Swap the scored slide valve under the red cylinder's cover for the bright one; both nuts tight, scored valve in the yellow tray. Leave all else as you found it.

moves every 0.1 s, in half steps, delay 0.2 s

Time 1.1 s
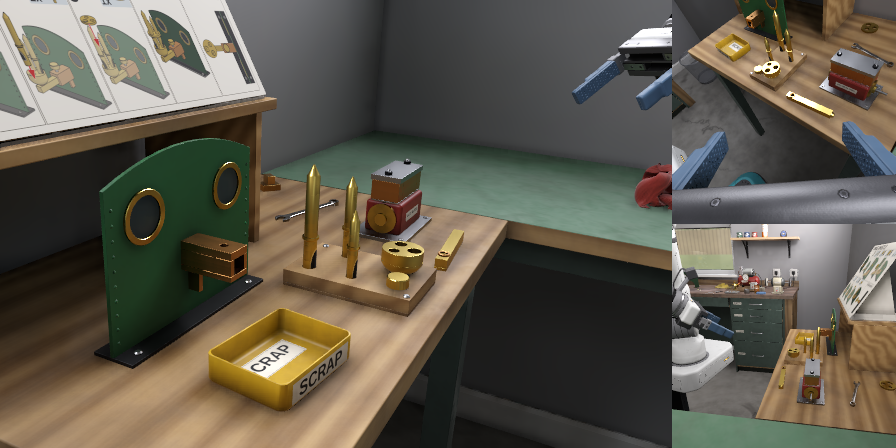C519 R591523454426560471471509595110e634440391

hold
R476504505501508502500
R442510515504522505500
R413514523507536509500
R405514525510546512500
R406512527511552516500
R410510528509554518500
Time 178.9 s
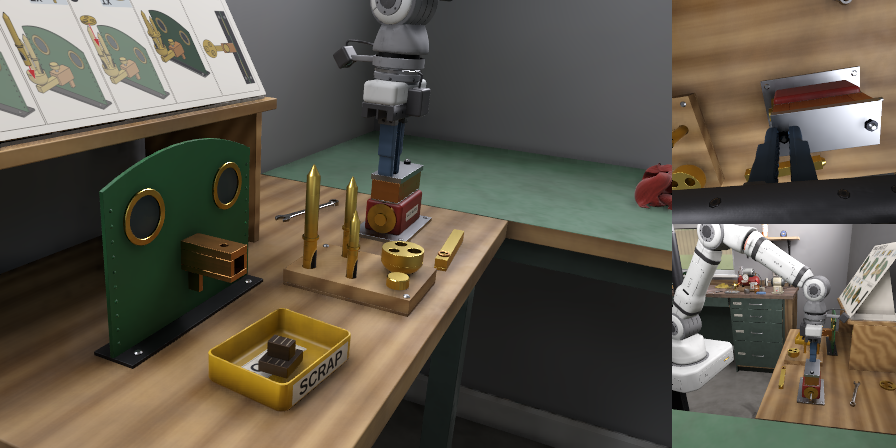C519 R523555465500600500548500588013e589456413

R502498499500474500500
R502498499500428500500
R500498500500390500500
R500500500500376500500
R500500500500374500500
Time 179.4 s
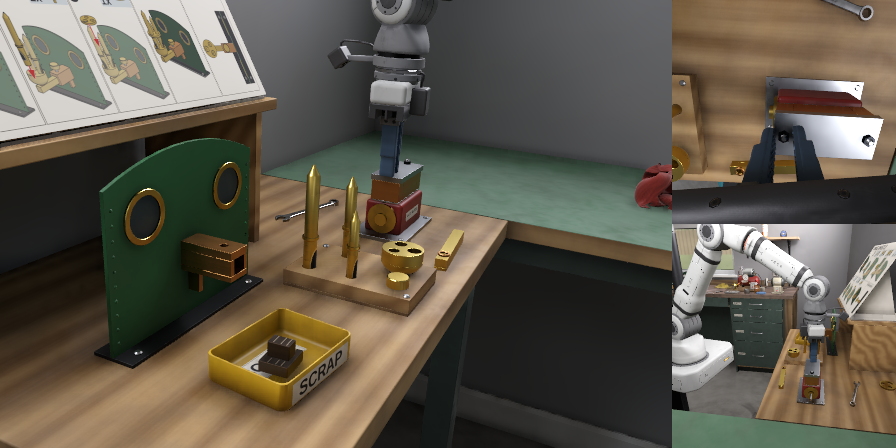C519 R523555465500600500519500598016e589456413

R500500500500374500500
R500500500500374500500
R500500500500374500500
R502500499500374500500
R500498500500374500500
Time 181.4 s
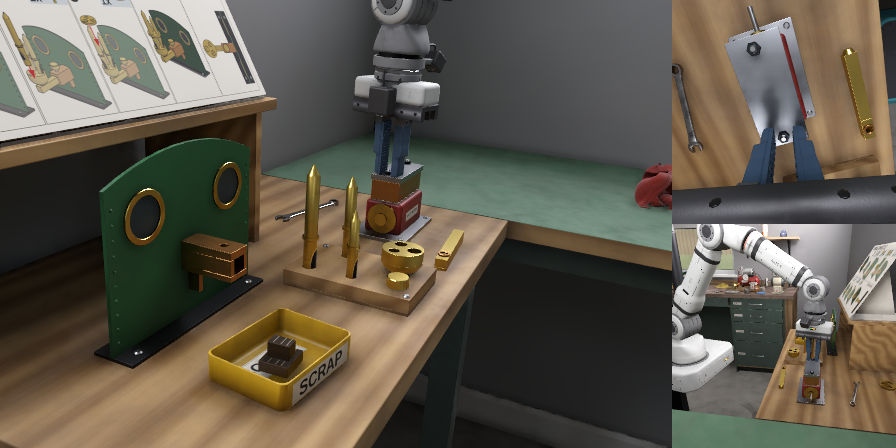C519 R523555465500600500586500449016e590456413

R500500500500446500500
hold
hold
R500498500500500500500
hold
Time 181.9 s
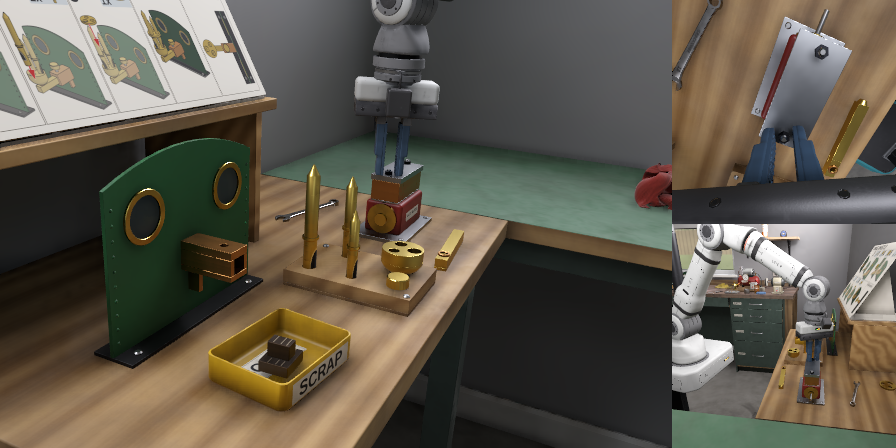C519 R523555465500600500600500503016e589456413

hold
R500500500500500500484
hold
hold
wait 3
R500500500500508500500
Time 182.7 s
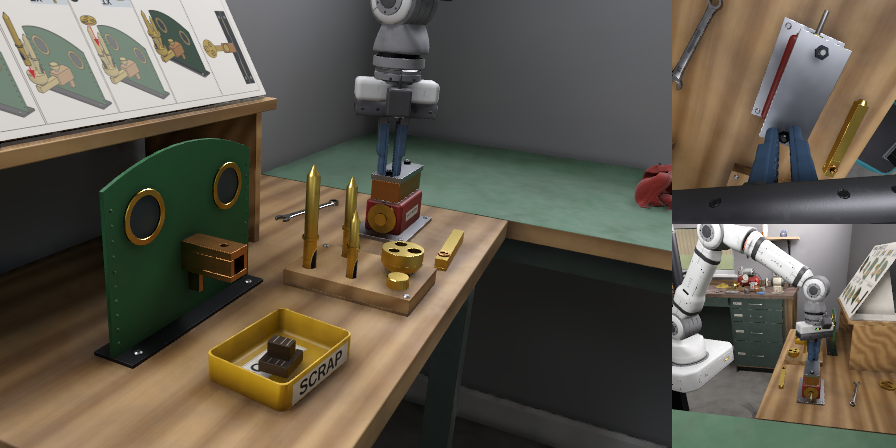C519 R523555465500600500600500503009e589456413

R500500500500548500500
R500500500500592500500
R500500500500618500500
R500500500500622500500
R500500500500622500500
R500500500500622500500
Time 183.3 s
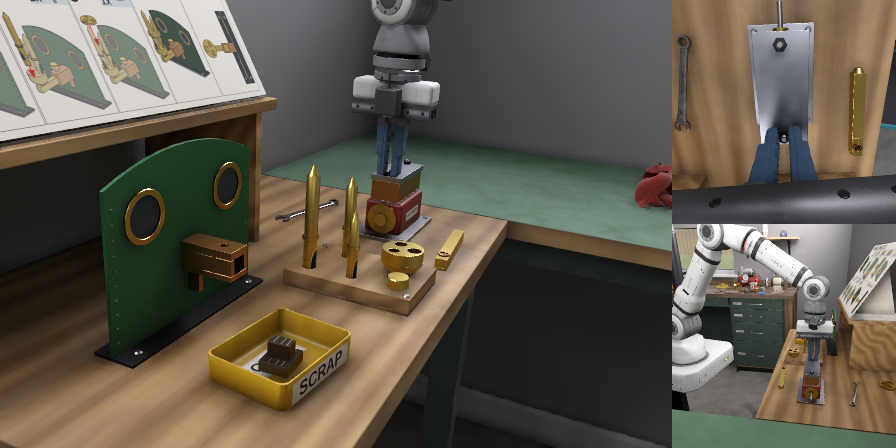C519 R523555465500600500588500453009e589456413

R500500500500624500500
R500500500500624500500
R500500500500624500500
R500500500500624500500
R500500500500624500500
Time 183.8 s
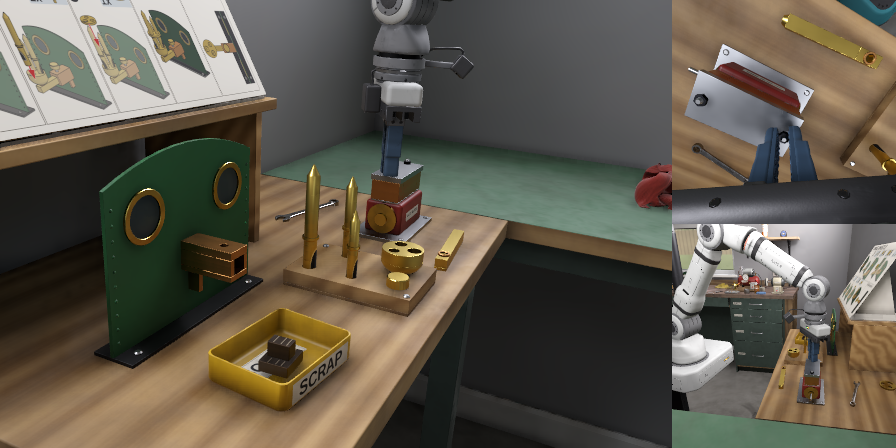C519 R523555465500600500501500400009e590456413

R500500500500624500500
R500500500500624500500
R500500500500622500500
R500500500500622500500
R500500500500624500500
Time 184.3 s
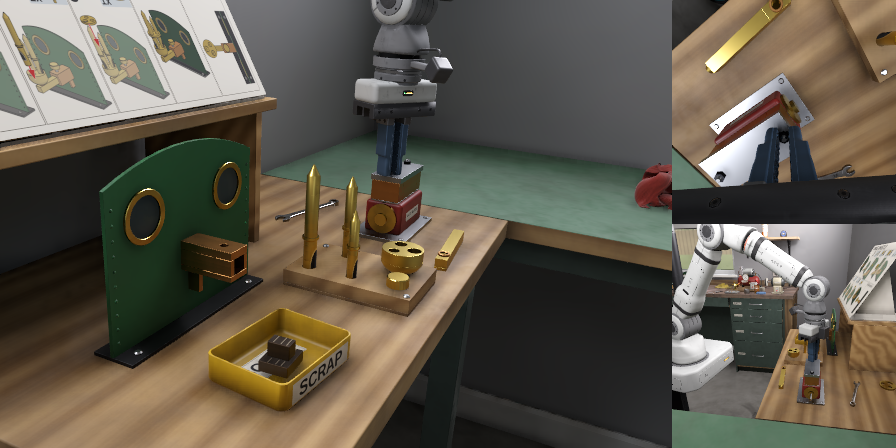C519 R523555465500600500413500452009e589456413

R501500502500624500500
R501500502500622500500
R501500502500610500500
R501500502500598500500
R501500502500590500500
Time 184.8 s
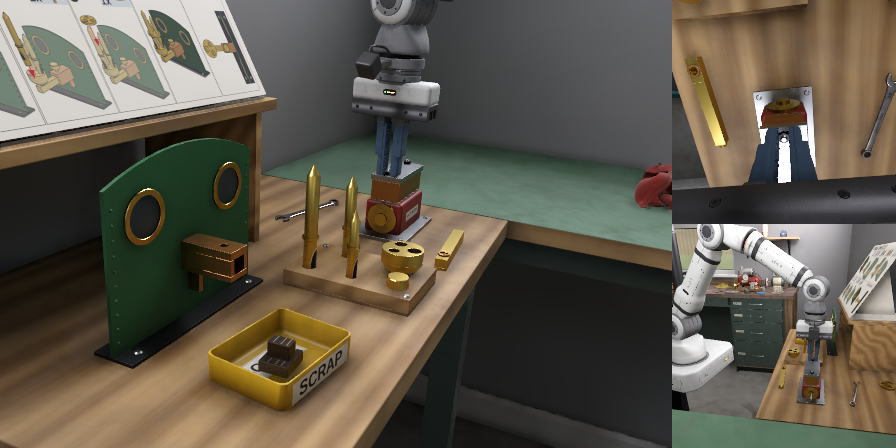C519 R523555465500600500415500553009e589456413

R500500500500582500500
R500500500502554499500
hold
hold
hold
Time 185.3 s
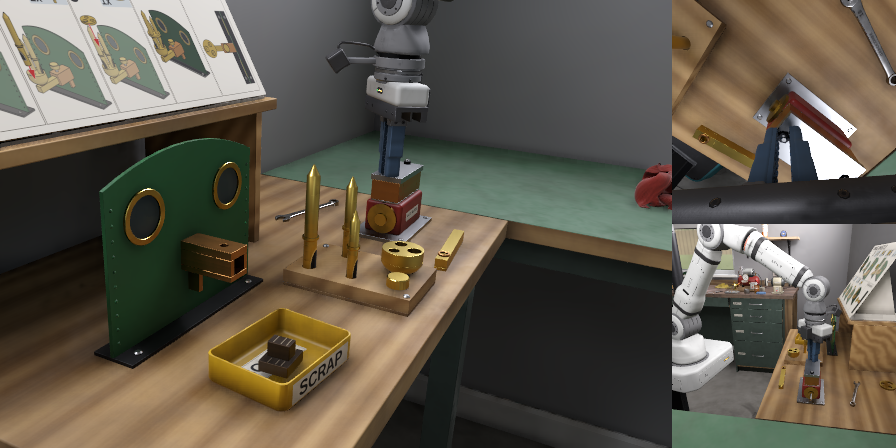C519 R523555465500600500471500596010e589456413

R500500500498500501514
hold
hold
hold
hold
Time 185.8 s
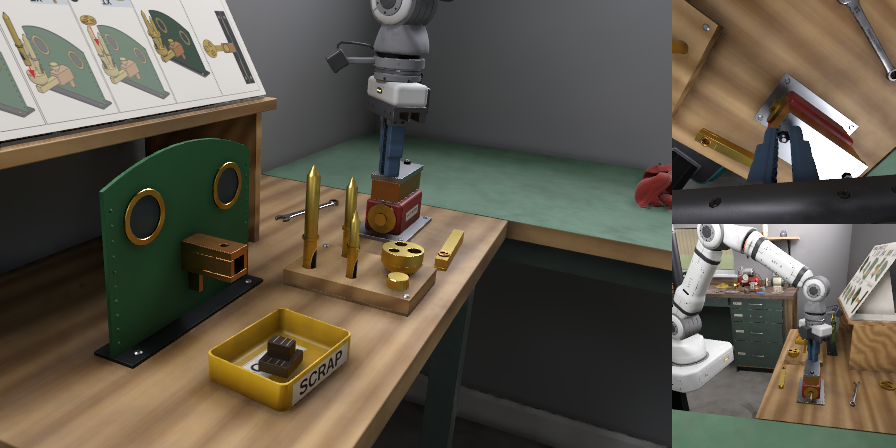C519 R523555465500600500472500596016e589456413

hold
R502494499
R502486499
R497472505
R491456511497496503500
R475456528490488509500
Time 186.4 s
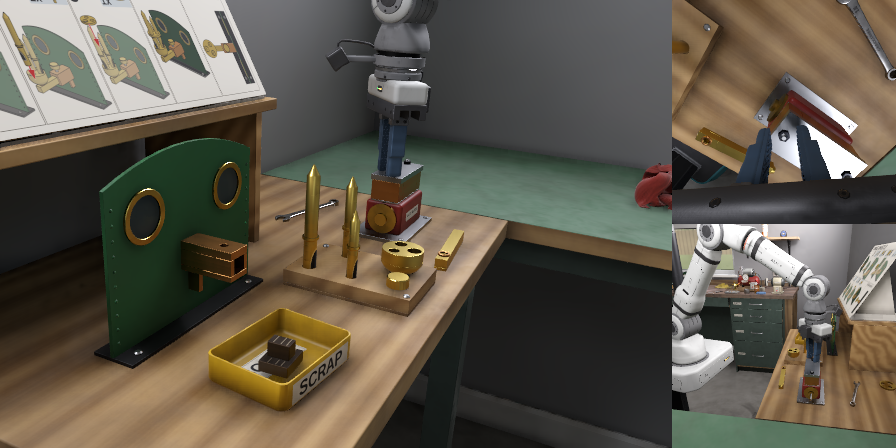C519 R523554465500600500473500596024e590456412

R458472550480476518500
R445494564474466526500
R442508567470458534500
R444516560472458539500
R448526557473458543500
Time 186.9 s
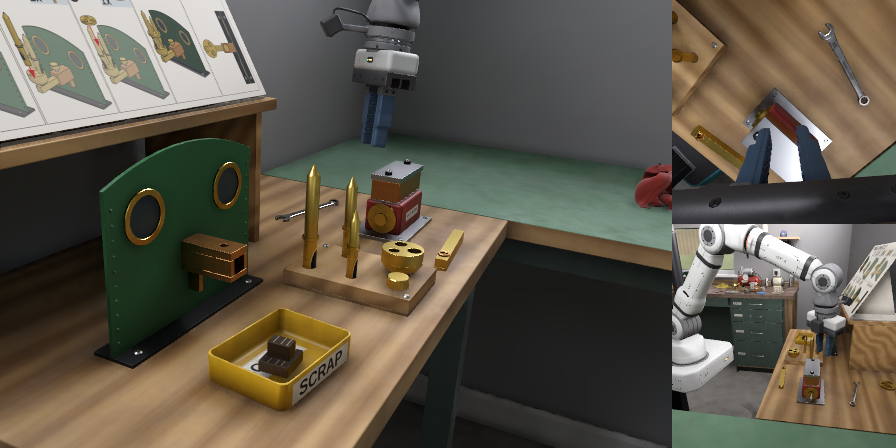C519 R515547474490599487458507591024e587461420

R452536551477462542500
R457542548480468539500
R464542540486476531500
R472540533490482524500
R481528522494488516500
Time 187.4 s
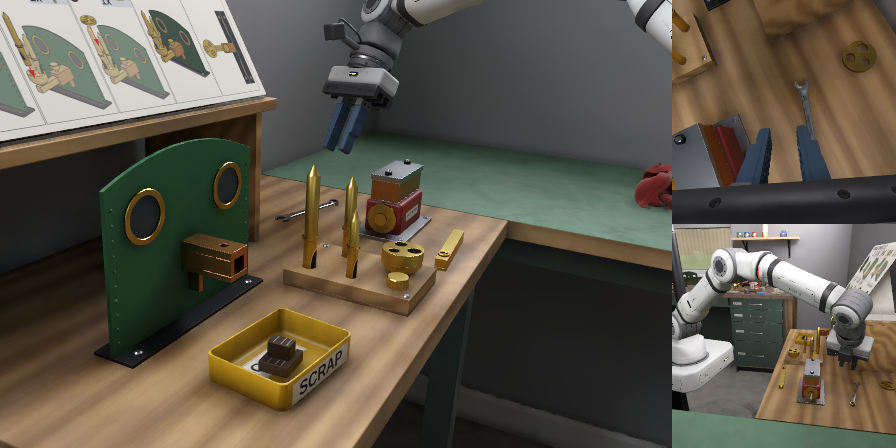C519 R503554487468585459428506569024e580483441

hold
hold
hold
R500500500
R498506499500502500497
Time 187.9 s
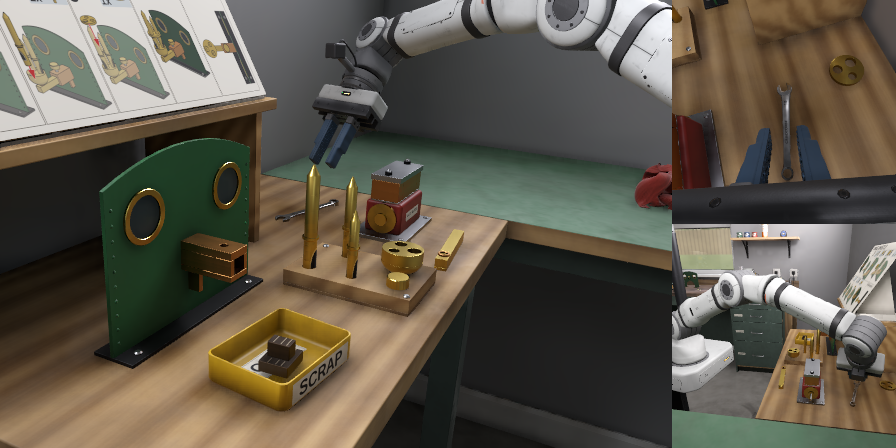C519 R499560492462579452421500562024e578495449

R491524492500502500497
R487544483500502500500
R481560478500504500500
R482560480500504500500
R488554487
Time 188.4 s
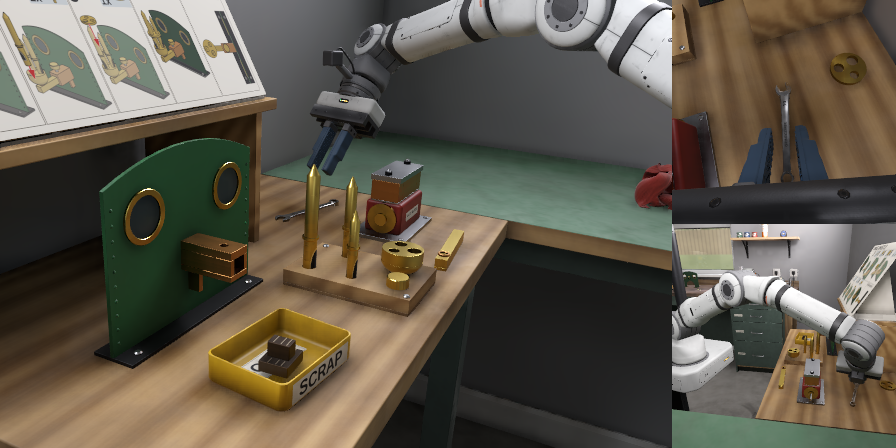C519 R497564491461579452422500563021e577495448

R494544493500502500500
R499528498
R502514499
R500508500
R500504500
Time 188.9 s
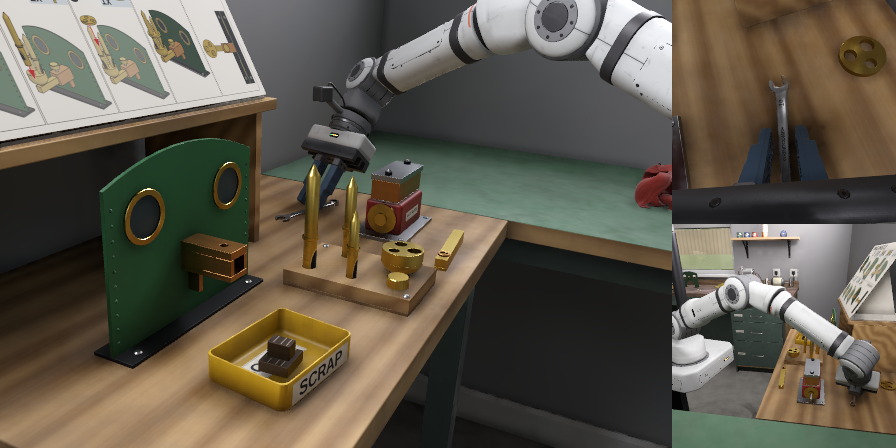C519 R495577488460579453424500565021e575498448

R500502500
hold
hold
R500502500500500500479
hold
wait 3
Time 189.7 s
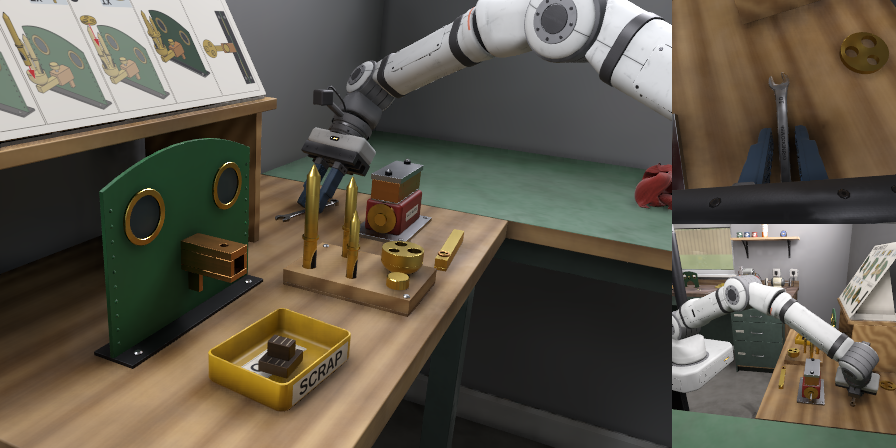C519 R495577488460579453424500565021e575499448

hold
R500498500
R500490500
R502470499
R504446499500498500500
R516426504502492499500
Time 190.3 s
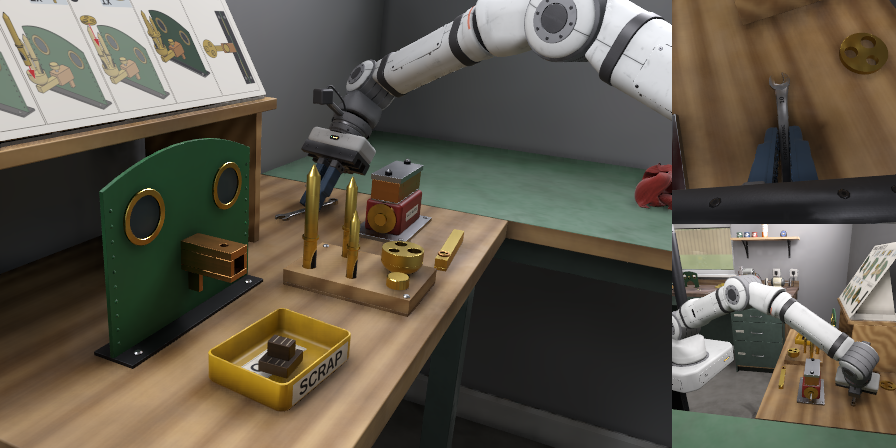C519 R495576488460579453424500565010e575499448

R532412511502486499500
R555408517500480500500
R576412524499474498500
R589430528499470498500
R599450534499468498500
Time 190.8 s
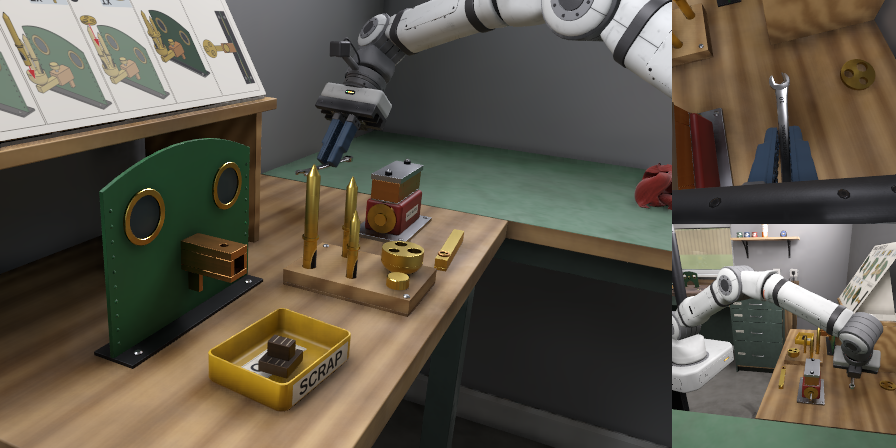C519 R503557490465579450417499556010e579492447

R602472535498470501500
R597488534498476501500
R585498530498482501500
R571500523500486500500
R553508518499490498500
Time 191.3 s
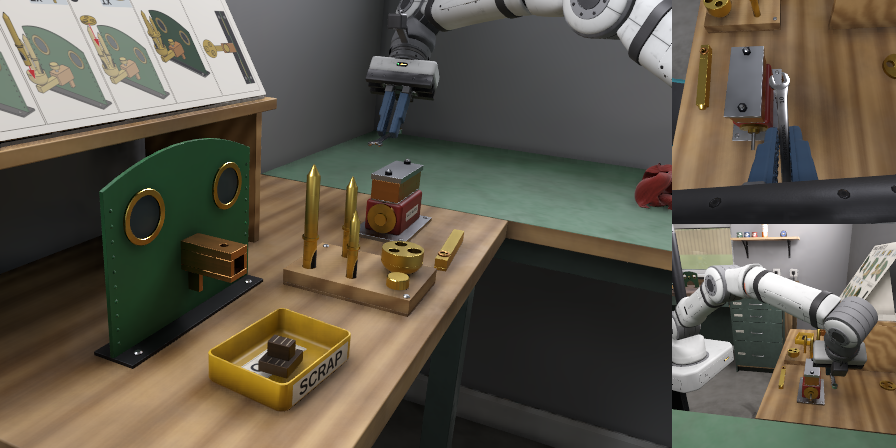C519 R527548499478579443406500535010e587491453

R532520511
R514522506500498500500
R504514501
hold
hold
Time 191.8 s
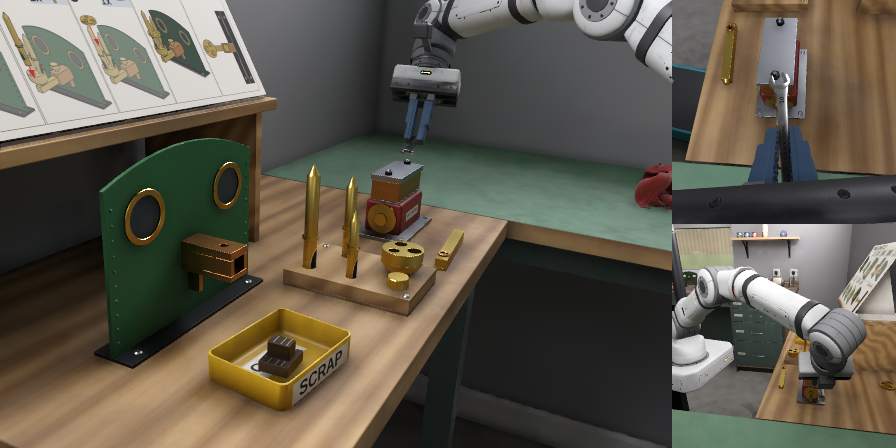C519 R536551502482579441404500530010e591492456

hold
R498504501500498500500
R498510501498496501500
R498512501
R499510498500498500500
R500504494
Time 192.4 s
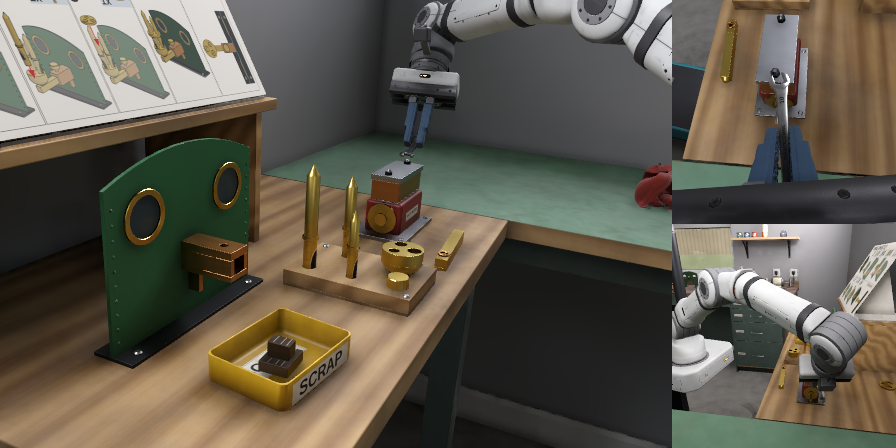C519 R536553502483579441404500528010e591493456

R499502490
R501502489
R502502487500502500500
R502502487500504500500
R504500491500508500500
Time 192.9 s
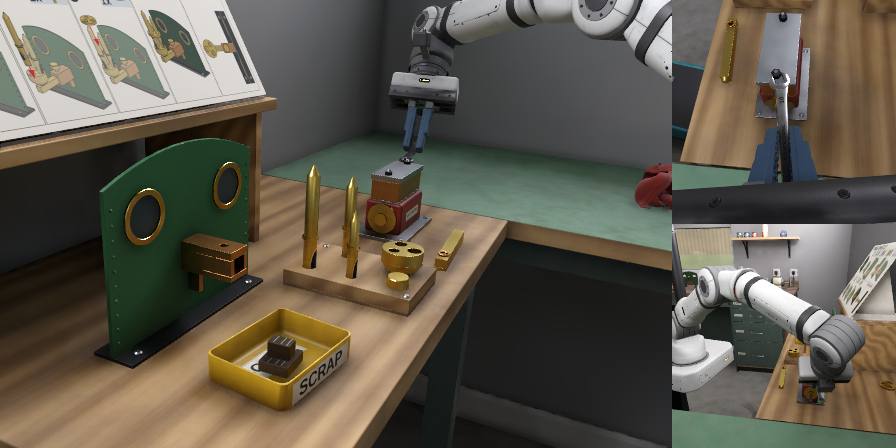C519 R536554501483579441404500528010e591492455

R505500490498508499500
R505498488498508499500
hold
R499498490498502501500
hold
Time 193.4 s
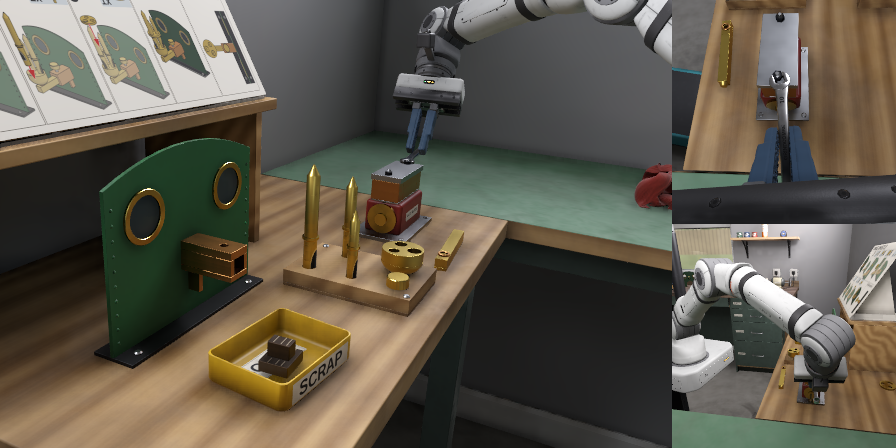C519 R537554500479579443406500534010e593487453

hold
R496500493498494501500
R492500494498488501500
R490500495498484501500
R491500496498484501500
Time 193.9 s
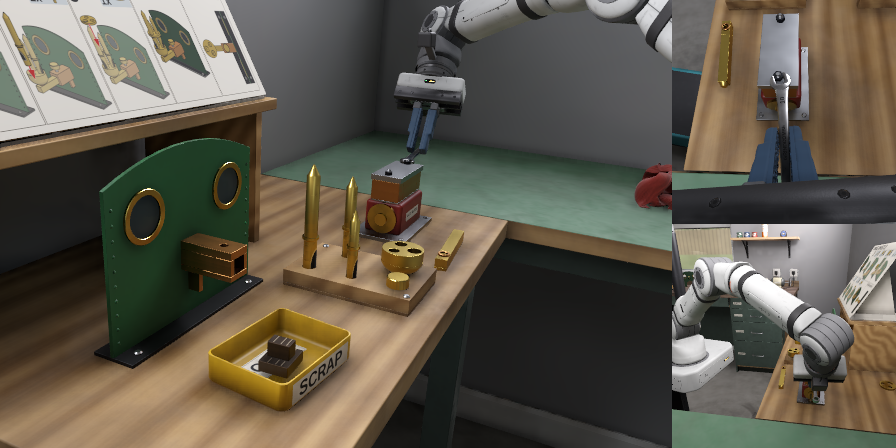C519 R537554500480580443406500533010e593486453

hold
R498500501
R500500500500500500500
hold
hold
R508500498500516500500
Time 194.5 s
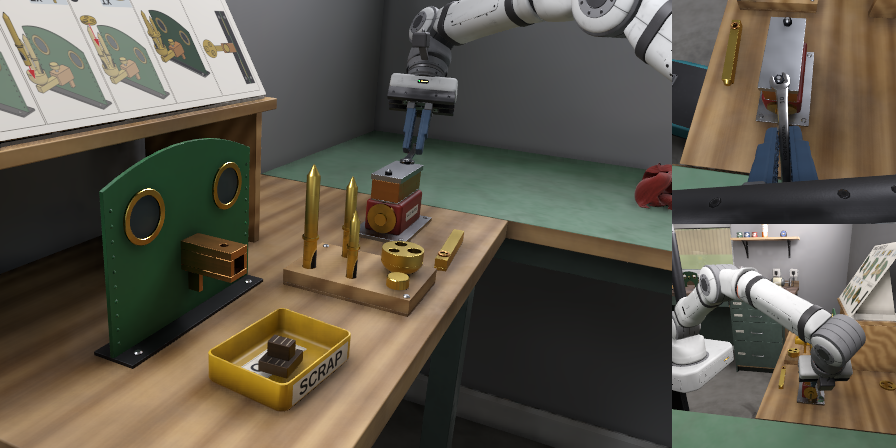C519 R536554499485579440403500525010e590491454

R515500494500532500500
R524498489500546500500
R527498486502550499500
R527498484500554500500
R527498480499554498500
